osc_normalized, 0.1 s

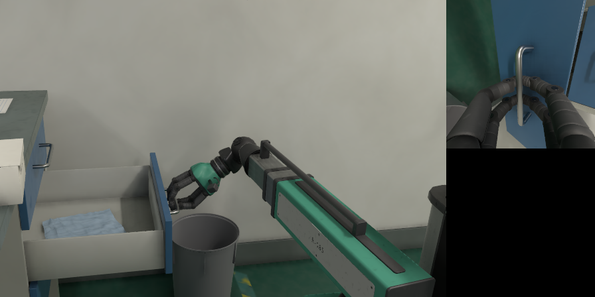R 363 -600 497, 80 3 -60, 60 3 80, 0, tips 18 -5 147, 18 4 144, -18 4 145, -18 -5 145. Camera 459 675 1180, -17 -91 -38, -99 16 4

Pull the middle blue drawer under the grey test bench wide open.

[-0.068, -0.001, 0.000, 0.000, 0.000, 0.000, 1.00, 0.000, 0.000, 0.000, 0.000, 0.000, 0.000, 0.000, 0.000, 0.000, 0.000, 0.000, 0.000]
